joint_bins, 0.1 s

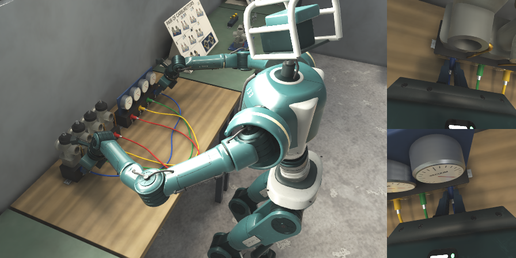R joints 60 41 -65 76 -130 61 -145, 649 -285 46, 54 0 -84, 0 -100 0, 12. L joints 67 42 -75 74 -125 59 -143, 650 283 46, 52 1 -85, 0 -100 -1, 12. Torso joints 395. Base. Camera -92 992 1023, 31 -71 -64, -91 -40 1

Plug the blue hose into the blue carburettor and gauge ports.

128 129 128 129 128 128 128 70 128 128 128 128 129 129 127 70 128 128 128 128
